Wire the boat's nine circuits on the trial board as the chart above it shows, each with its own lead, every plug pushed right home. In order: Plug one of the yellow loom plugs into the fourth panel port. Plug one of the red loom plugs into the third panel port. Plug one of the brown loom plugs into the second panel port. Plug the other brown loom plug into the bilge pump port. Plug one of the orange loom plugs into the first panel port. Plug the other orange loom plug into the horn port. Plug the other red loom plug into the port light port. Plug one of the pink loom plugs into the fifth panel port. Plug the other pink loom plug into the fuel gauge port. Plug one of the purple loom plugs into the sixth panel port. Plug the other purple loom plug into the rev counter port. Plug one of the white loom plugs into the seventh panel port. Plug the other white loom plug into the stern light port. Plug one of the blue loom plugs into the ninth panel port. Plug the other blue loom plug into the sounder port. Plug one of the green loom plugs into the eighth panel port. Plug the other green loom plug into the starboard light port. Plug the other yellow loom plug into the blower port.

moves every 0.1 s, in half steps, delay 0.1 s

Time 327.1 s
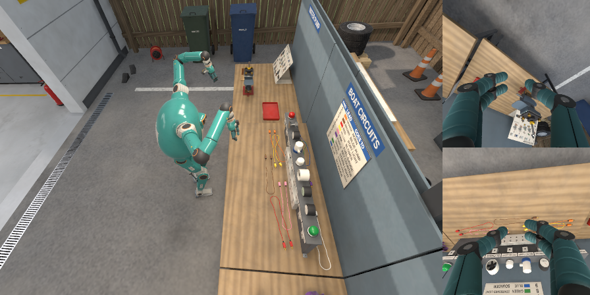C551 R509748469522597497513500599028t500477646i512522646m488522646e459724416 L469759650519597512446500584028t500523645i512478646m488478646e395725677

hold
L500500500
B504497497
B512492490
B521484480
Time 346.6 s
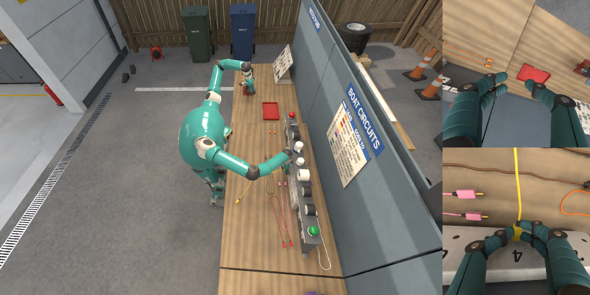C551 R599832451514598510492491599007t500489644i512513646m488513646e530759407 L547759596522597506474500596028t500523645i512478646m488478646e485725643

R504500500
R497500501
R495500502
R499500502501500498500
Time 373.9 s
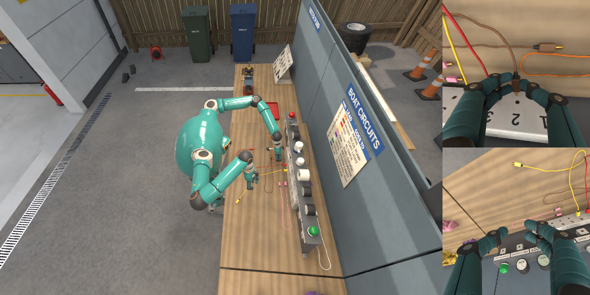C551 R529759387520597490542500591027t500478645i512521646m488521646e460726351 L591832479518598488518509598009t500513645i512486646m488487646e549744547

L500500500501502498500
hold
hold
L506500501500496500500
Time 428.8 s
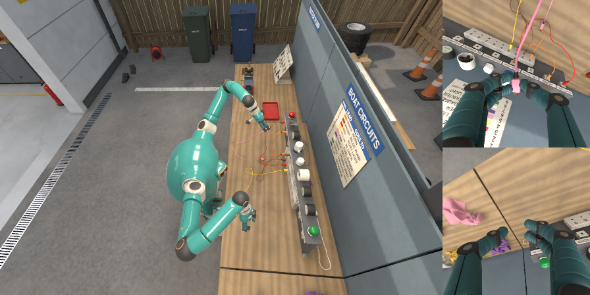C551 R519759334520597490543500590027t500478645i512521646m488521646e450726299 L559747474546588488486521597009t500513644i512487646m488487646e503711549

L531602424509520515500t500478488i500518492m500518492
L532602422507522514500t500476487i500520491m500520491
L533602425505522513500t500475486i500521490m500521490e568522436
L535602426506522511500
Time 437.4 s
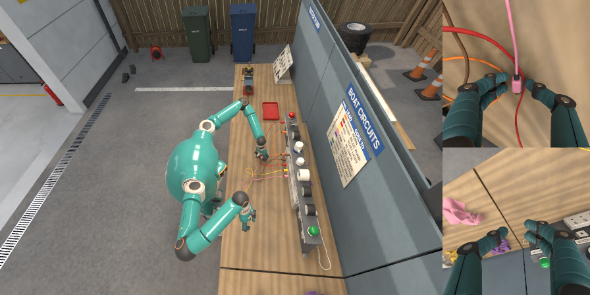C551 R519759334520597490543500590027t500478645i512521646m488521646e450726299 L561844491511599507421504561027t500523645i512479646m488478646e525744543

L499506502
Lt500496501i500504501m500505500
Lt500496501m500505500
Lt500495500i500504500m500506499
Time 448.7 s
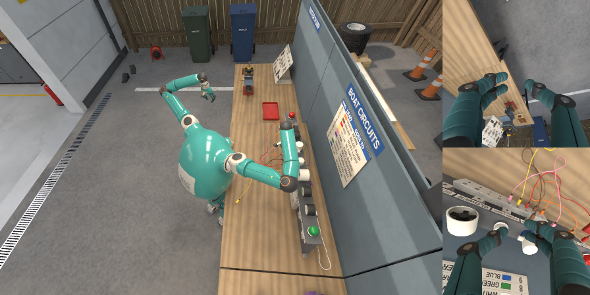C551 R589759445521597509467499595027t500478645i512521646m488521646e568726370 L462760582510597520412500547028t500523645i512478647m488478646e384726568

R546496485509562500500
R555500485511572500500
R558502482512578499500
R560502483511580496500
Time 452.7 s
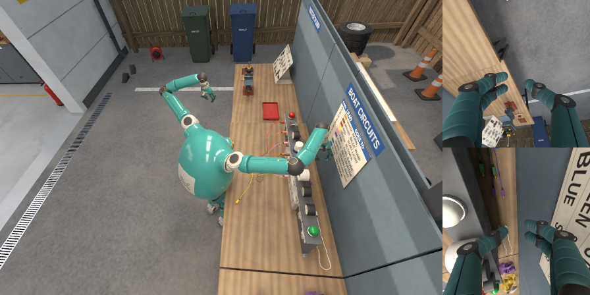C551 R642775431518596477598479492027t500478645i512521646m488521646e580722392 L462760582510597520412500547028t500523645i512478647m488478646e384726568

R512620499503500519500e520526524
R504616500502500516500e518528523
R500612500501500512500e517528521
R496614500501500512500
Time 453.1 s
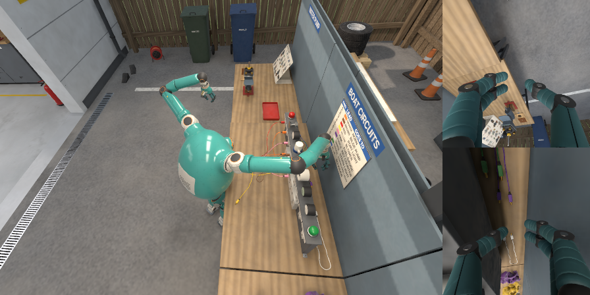C551 R643800431507597478599491492027t500478645i512521646m488521646e584729397 L462760582510597520412500547028t500523645i512478647m488478646e384726568

R496608500503500508500
R497598501502500505500
R501592498
R502582501502500501500
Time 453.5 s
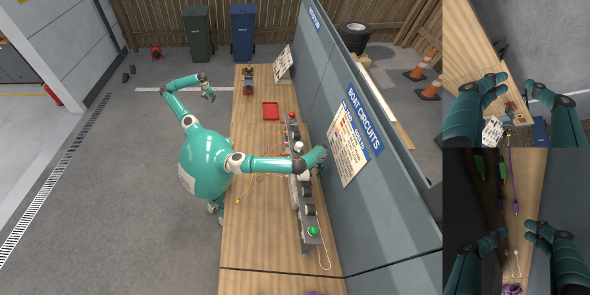C551 R643822431502598478600496492027t500478645i512521646m488521646e587737401 L462760582510597520412500547028t500523645i512478647m488478646e384726568

R502566501
R502546501
R500526500
hold
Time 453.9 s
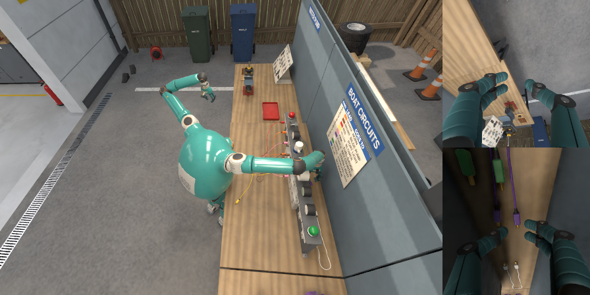C551 R643833431502598479600496491027t500478645i512521646m488521646e589743404 L462760582510597520412500547028t500523645i512478647m488478646e384726568

hold
hold
hold
R503518497500496500500t500502500i500498500m500498500e502504510
R506538496500490500500t500505499i500496499m500496499
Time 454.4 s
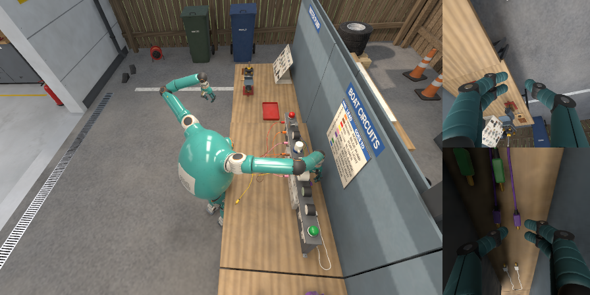C551 R644834430503598479600496492026t500478645i512521646m488521646e589743404 L462760582510597520412500547028t500523645i512478647m488478646e384726568

R504544495t500502500i500498500m500498500
R502538496500496500500t500507498i500495499m500494499
R500528500t500499501i500501501m500501501
R500522500
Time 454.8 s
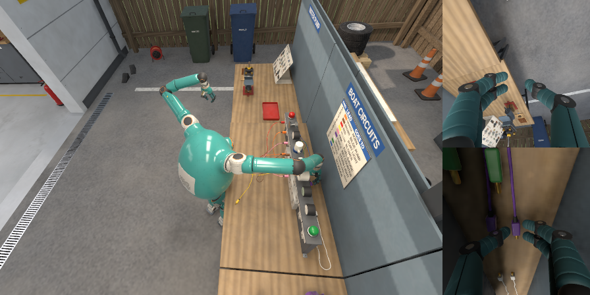C551 R644842430504598479600496497017t500483644i512517646m488517646e590747406 L462760582510597520412500547028t500523645i512478647m488478646e384726568

R500512500i500502501
Rm500501500
Ri500503502
Rt500497501
Rt500503500i500499501m500496500
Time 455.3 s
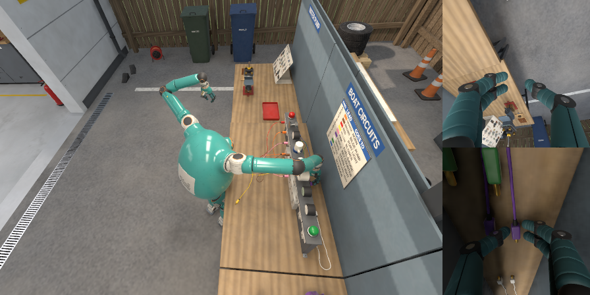C551 R645843430504598479600495496020t500481645i512517646m488519647e590748406 L462760582510597520412500547028t500523645i512478647m488478646e384726568

Rt500504500i500497501m500495500
Rm500495500
R498506499t500504500i500496501m500495500
Rt500504500m500495500
Rt500499500i500496500m500499500
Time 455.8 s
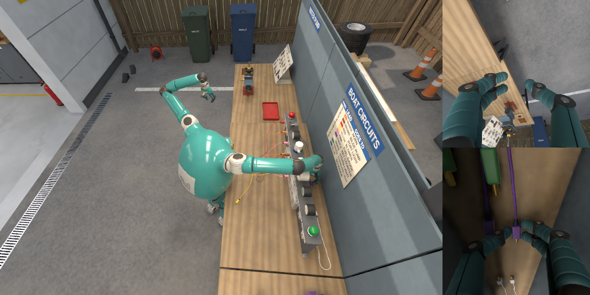C551 R645843430505598479600495496013t500485646i512515646m488514647e590747406 L462760582510597520412500547028t500523645i512478647m488478646e384726568

Rt500501500i500499500m500498499
Rt500511495i500492497m500490496
Rt500523489i500484493m500483492
Rt500529484i500477490m500477489
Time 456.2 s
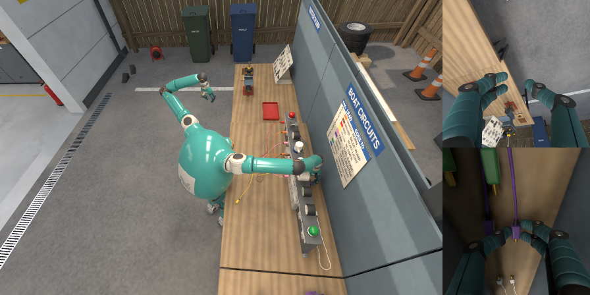C551 R645843430505598479600495496011t500486645i512515646m488513647e590748406 L462760582510597520412500547028t500523645i512478647m488478646e384726568

Rt500527485
hold
Rm500477489
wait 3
R498500499
R498484499
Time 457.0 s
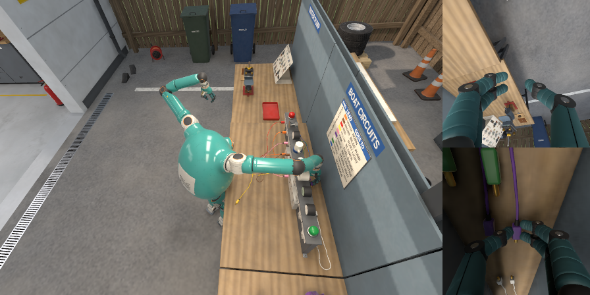C551 R645843430504598479600495496009t500488645i512514646m488513646e590748406 L462760582510597520412500547028t500523645i512478647m488478646e384726568

R498460499
R498432499t500521489i500482493m500481492
R496412500t500518491i500485494m500484493
R494394499e484446473
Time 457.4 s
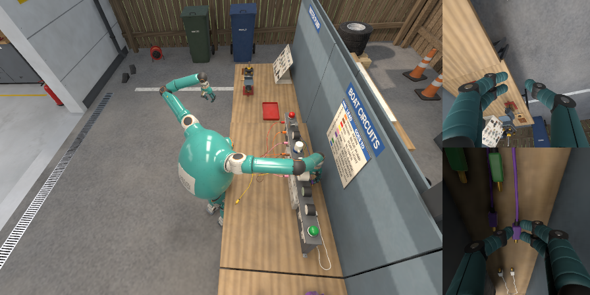C551 R644832430504598479600495497009t500487645i512514646m488513646e588741402 L462760582510597520412500547028t500523645i512478647m488478646e384726568

R494382499499500497500t500520490i500483493m500482492e483444475
R497378501498500495500
R502374501499500493500t500522488i500481492m500480491
R501382498498500490500t500525486i500479491m500478490
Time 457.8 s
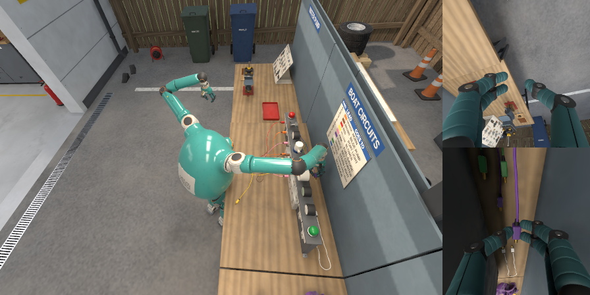C551 R643807430507598479600492497009t500487645i512514646m488513646e584730396 L462759582510597520412500547028t500523645i512478647m488478646e384725568

R503378499497500488500t500526485i500478490m500477489
R496378500497500483500
R488378503497500481500e475466478
R483378503498498479500t500524487i500480491m500479490e475466478
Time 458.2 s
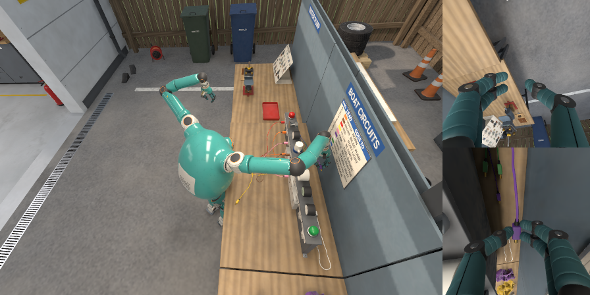C551 R643780430517596478598482497009t500488645i512514646m488512646e579723390 L462760582510597520412500547028t500523645i512478647m488478646e384726568

R483374508500494476500i500479491m500478490
R490374517504488471500t500522488i500481492m500480491
R495372526508482468500t500521489i500482492m500481492
R497372531509478469500t500519491i500484493m500483493
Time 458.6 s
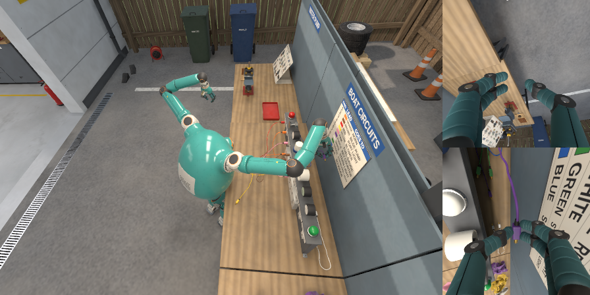C551 R640753433537591482593463503009t500487645i512514646m488512646e575718386 L462760582510597520412500547028t500523645i512478647m488478646e384726568

R499374532512476468500t500518491m500484493
R499376532510474467500e485476495
R499374532511474465500
R500372535511474465500
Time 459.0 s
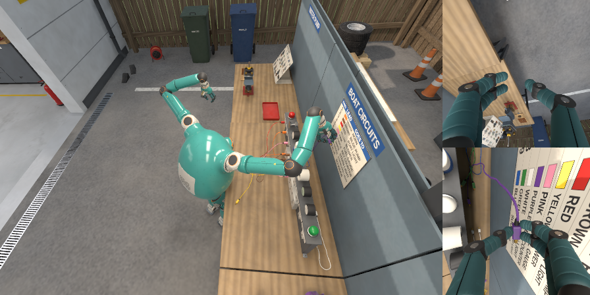C551 R640725440559580498580441515009t500487645i512514646m488513647e572713385 L462760582510597520412500547028t500523645i512478647m488478646e384725568

R500374535509476465500
R501374533509478465500
R499376532508480462500e490472513
R498374534507482459500e489472515
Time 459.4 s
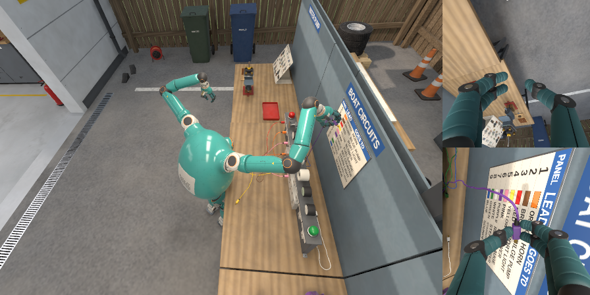C551 R641697448577562516558422522009t500487645i512514646m488513647e570708388 L462760582510597520412500547028t500523645i512478647m488478646e384726568

R498374534505486459500e489472519
R499374537504488456500t500520490m500482492
R497376536504490456500
R497376536505492454500t500522488i500481492m500480491
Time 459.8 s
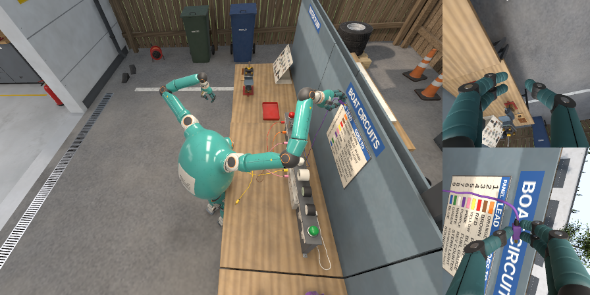C551 R641669455590535526529407523009t500487645i512514646m488513647e569702394 L462760582510597520412500547028t500523645i512478647m488478646e384726568

R498376534504496451500t500525486i500479490m500478489
R500378535502498451500t500526485i500478490m500477489
R499376537503498449500
R498376539503500449500
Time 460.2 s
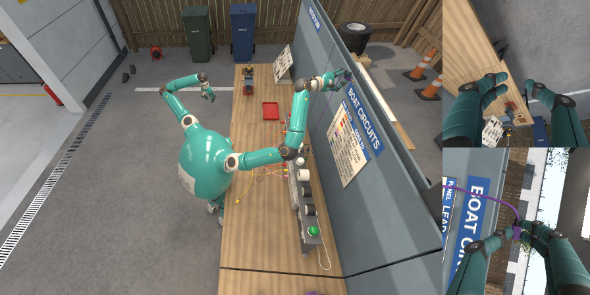C551 R641641463596501529494402521009t500487645i512514646m488512646e568697403 L462760582510597520412500547028t500523645i512478647m488478646e384726568

R499380537502500451500
R500386535501500452500
R501396531502500455500
R501416527503500464500e485480553
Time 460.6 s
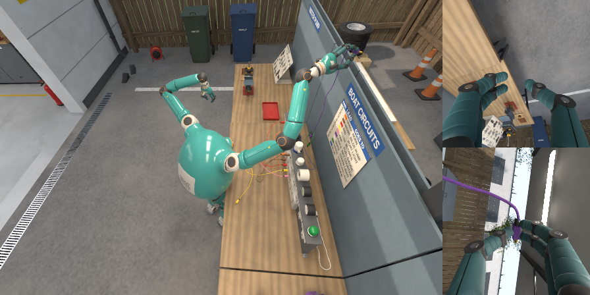C551 R640615470590468529461410520008t500487645i512514646m488512646e566692415 L462760582510597520412500547028t500523645i512478647m488478646e384726568

R502436521501500472500
R500464509501500483500
hold
Rt500523487i500480490m500479490
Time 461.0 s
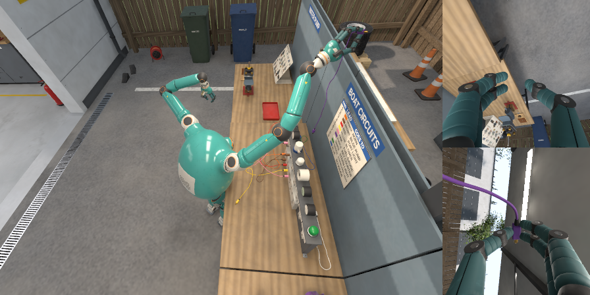C551 R640603473583453528447418519008t500488645i512514646m488512646e563690421 L462760582510597520412500547028t500523645i512478647m488478646e384726568

Rt500518491i500484493m500484493
hold
R499500502
hold
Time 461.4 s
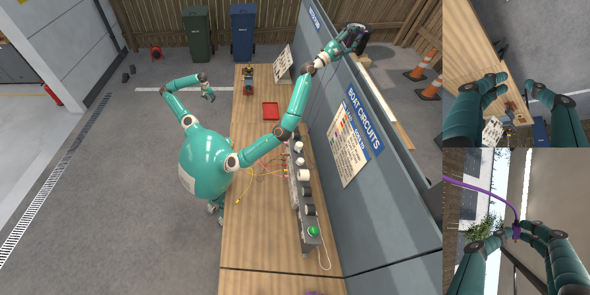C551 R641603473583452528447418519009t500487645i512514646m488513646e563690421 L462760582510597520412500547028t500523645i512478647m488478646e384726568

hold
hold
hold
B499500495
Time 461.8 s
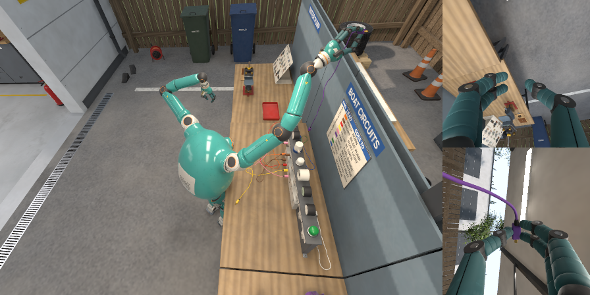C551 R641603473583453528447418519009t500487645i512514646m488513646e563690421 L462760582510597520412500547028t500523645i512478647m488478646e384726568

B498499485
B497498474
B496497463
B495496453
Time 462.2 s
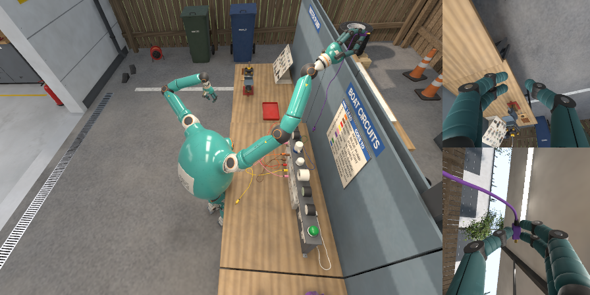C551 R641603463585453524448418522009t500487645i512514646m488513646e560690413 L469760581511597519414500552028t500523645i512478647m488478646e392726572

B494496444
B492496436
B491496430
B491495426
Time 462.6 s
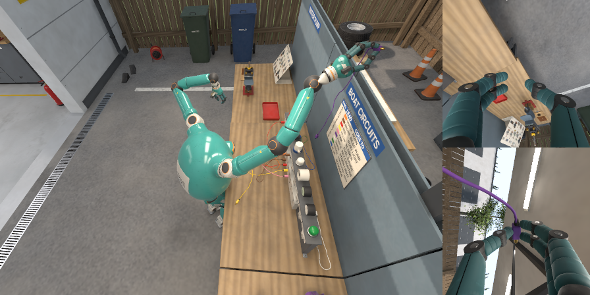C551 R638603428588453508452418531009t500487645i512514646m488513646e549690392 L490760574514598517425500566028t500523645i512478647m488478646e414726580

B491495423
B491495421
B491495422
B491495423
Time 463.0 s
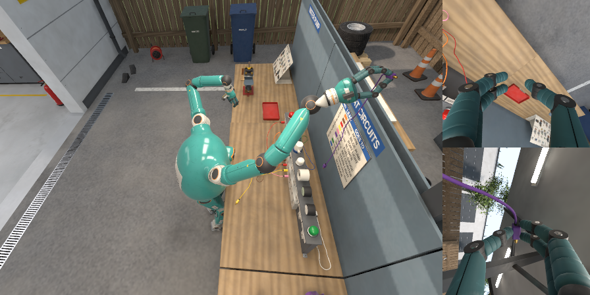C551 R625603383587453488461418541009t500487645i512514646m488513646e530690369 L515760560518598513442500582028t500523645i512478647m488478646e442726583

B492495428
B492495434
B493496440
B494497449
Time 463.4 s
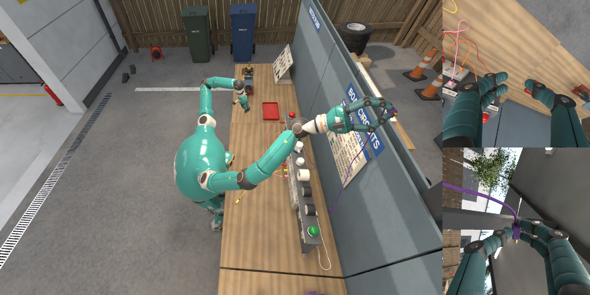C551 R604603346583453470470418548009t500487645i512514646m488513646e509690353 L534760543520598509461500592028t500523645i512478647m488478646e467726581

B495497458
B496497468
B498498479
B499500490
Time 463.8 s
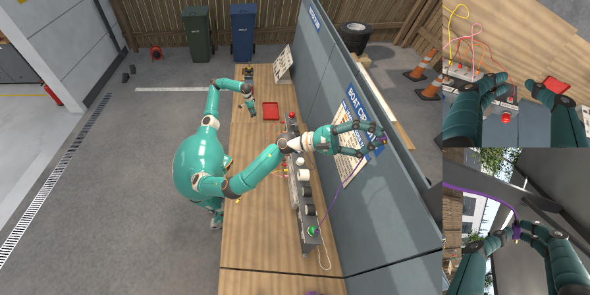C551 R589603328578453460476418552009t500487645i512514646m488513646e498690347 L543760532521597507472500596028t500523645i512478647m488478646e479726578

hold
hold
hold
hold
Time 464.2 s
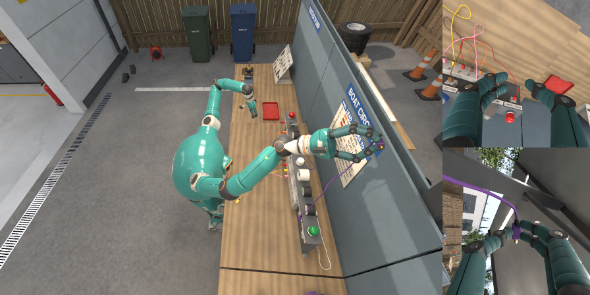C551 R588603328578453459477418552009t500487645i512514646m488513646e498690347 L543760531521597506473500596028t500523645i512478647m488478646e479726578

hold
hold
R469502510502492501500
R439506519504486502500
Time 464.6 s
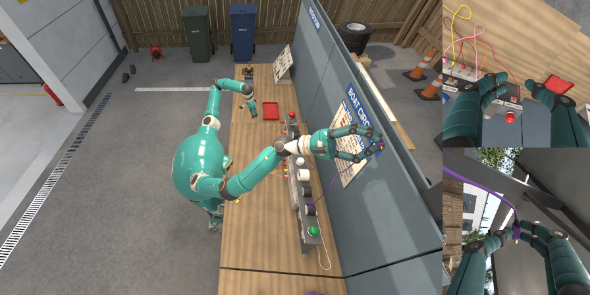C551 R588604328578453460477418552009t500487645i512514646m488513646e496690345 L543760531521597506473500596028t500523645i512478647m488478646e479726578

R420506517504484502500i500483492m500482492
R426506519505482504500t500522489i500481491m500480491
R427512522504480506500t500525487i500479490m500478490e463522455
R423520525501480507500t500526486i500478490m500477489e468532453
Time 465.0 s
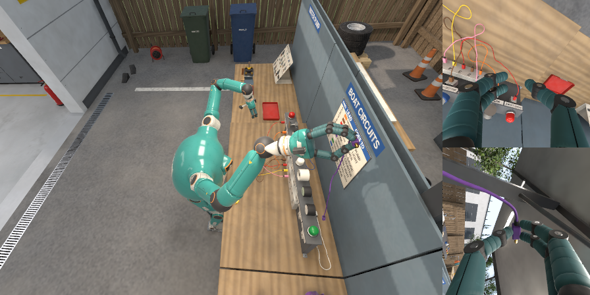C551 R572605332584455469472415545009t500487645i512513646m488512646e486694333 L543760531522597506473500596028t500523645i512478647m488478646e479726578

R419534521500478511500
R417548520498476514500
R414566521493474521500e450546449
R419584521490474526500
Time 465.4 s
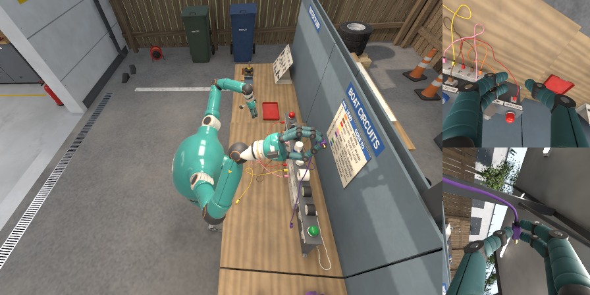C551 R554614338591462484472414542009t500487645i512513646m488512646e476703322 L543760531521597506473500596028t500523645i512478647m488478646e480726578

R426598519486472531500
R428606518485472535500
R431610517482474536500
R436612520482474536500
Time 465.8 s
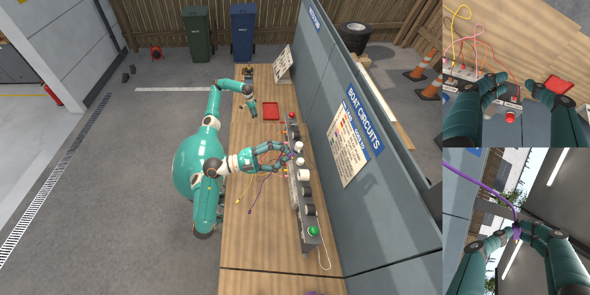C551 R538636343598483506482413546009t500487645i512513646m488512646e464715313 L543760531521597506473500596028t500523645i512478647m488478646e480726578

R453616527478476539500
R472620534475480541500
R495622541472486542500
R514620548470490543500
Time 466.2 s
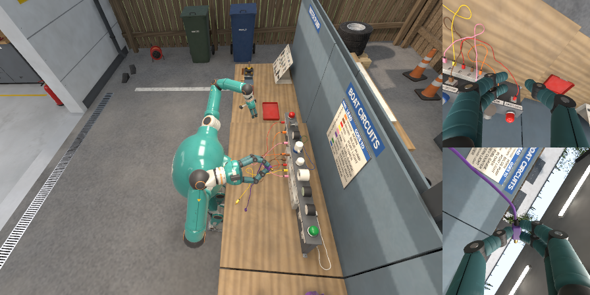C551 R528661350597512522497419559009t500487645i512513646m488512646e457722310 L543760531521597506473500596028t500523645i512478647m488478646e480726578

R526618551468494543500
R532620551466496542500
R532618551466496542500e529478509
R532616551466494542500e536472512
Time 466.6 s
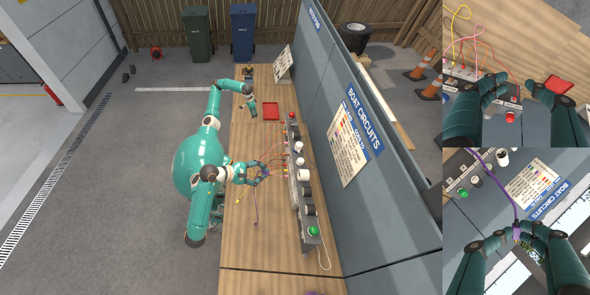C551 R534688361587546519516438577009t500487645i512513646m488512646e461719311 L543760531521597506473500596028t500523645i512478647m488478646e480726578

R531618553466494542500
R533618554467494540500t500523488i500480490m500479490
R534618557470494537500t500521490i500482492m500482492
R536616557474494534500t500518492i500484493m500484493
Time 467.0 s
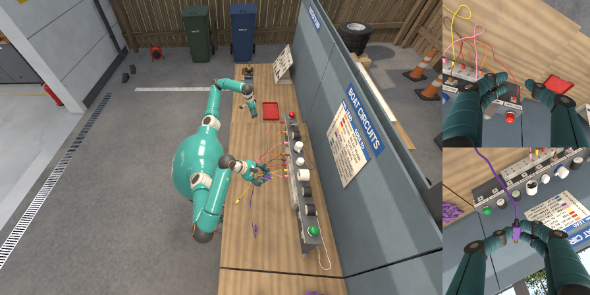C551 R540715373568573507526467591009t500487645i512513646m488512646e474713315 L543760531521597506473500596028t500523645i512478647m488478646e480726578

R537612560477492531500e578474537
R540612564481490529500e582478543
R542612567485490524500t500521490i500482492m500482492
R544608568492490518500t500524488i500480491m500480491
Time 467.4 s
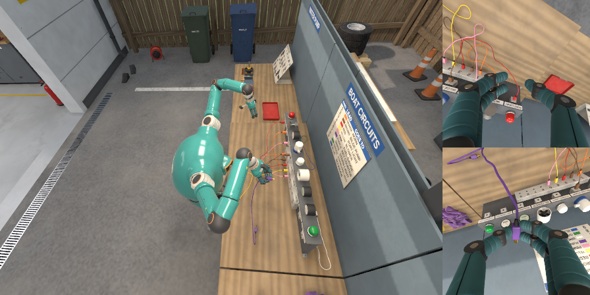C551 R548740386549587497526488596009t500487645i512513646m488512646e492709325 L543760531521597506473500596028t500523645i512478647m488478646e480726578

R545604570495488515500t500526485i500478489m500478489
R546602573501488513500
R547602576503488512500e580526551
R547602576504488511500t500526486e576530556
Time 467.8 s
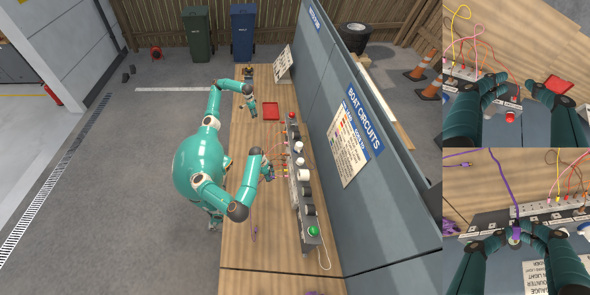C551 R558763402539592498519494598008t500487645i512513646m488512646e511713336 L543760531521597506473500596028t500523645i512478647m488478646e480726578

R547600576505488509500e573540557
R548600574505488509500e572550560
R550600575505486509500e567554565
R550600570503486508500e559558564
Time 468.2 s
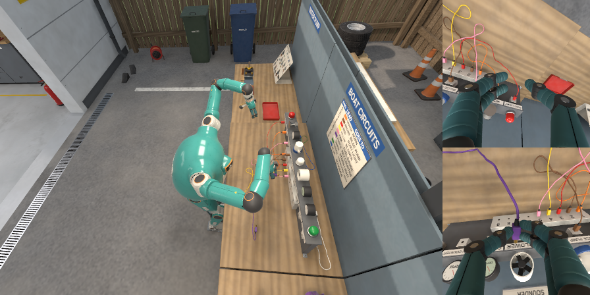C551 R568785419531595503511494599008t500487645i512513646m488512646e527723350 L543760531521597506473500596028t500523645i512478647m488478646e480726578

R548600559503490508500e550562559
R549600548503490508500e541566551
R546598529504492506500e529566537
R544594515505494504500e521564527
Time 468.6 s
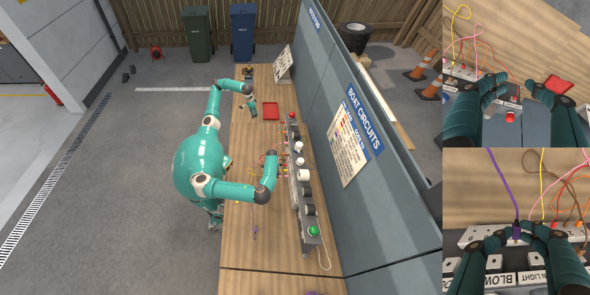C551 R578808431524597506503493600008t500487645i512513646m488512646e536737362 L543760531521597506473500596028t500523645i512478647m488478646e480726578

R541588505503494503500
R538582499
R529562498502496501500
R521544498
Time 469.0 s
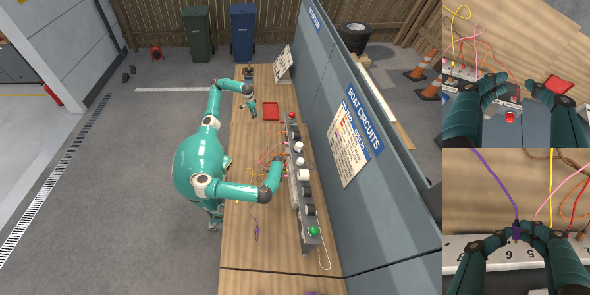C551 R586827432521597508500492600008t500487645i512513646m488512646e538749366 L543760531521597506473500596028t500523645i512478647m488478646e480726578

R512524499t500523488i500480490m500480490
R503508499500500500500t500518492i500484493m500484493
hold
hold
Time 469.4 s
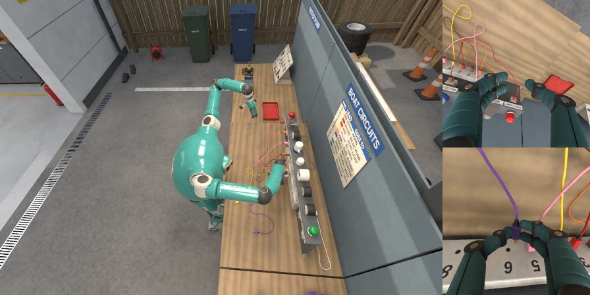C551 R588831432521597509499491600009t500487645i512513646m488512646e539751367 L543760531522597506473500596028t500523645i512478647m488478646e479726578

R504500495501502498500
R511500490
R512500488501504498500
R511500490
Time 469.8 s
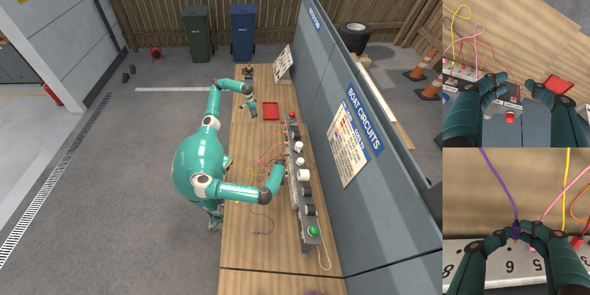C551 R589831430522597509500491600009t500486645i512513646m488512646e538751366 L543760531521597506473500596028t500523645i512478647m488478646e479726578

R509500489498504499500
R509500489498504499500
hold
R503500497
